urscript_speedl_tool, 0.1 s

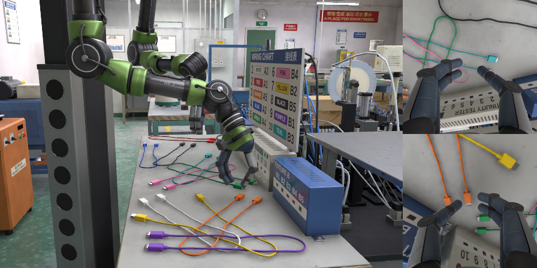R 98 327 887, 0 100 0, -81 0 59, 28, tips 0 -23 145, 12 22 146, -12 22 146. L -9 250 1227, 0 100 0, 26 0 96, 27, tips 0 22 146, 12 -21 146, -12 -22 146. Base. Camera 383, 0 22 98, 100 0 0

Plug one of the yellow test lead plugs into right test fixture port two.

speedl(in_tool([-0.034, -0.034, 0.084, 0.07, -0.01, -0.18]), a=5) # right
rq_move(198) # right
set_thumb([0.000, 0.000, 0.000]) # right
set_index([0.000, 0.000, 0.000]) # right
set_middle([0.000, 0.000, 0.000]) # right
speedl(in_tool([0.000, 0.000, 0.000, 0.00, 0.00, 0.00]), a=5) # left
rq_move(200) # left
set_thumb([0.000, 0.000, 0.000]) # left
set_index([0.000, 0.000, 0.000]) # left
set_middle([0.000, 0.000, 0.000]) # left
set_base([0.000, 0.000, 0.00])
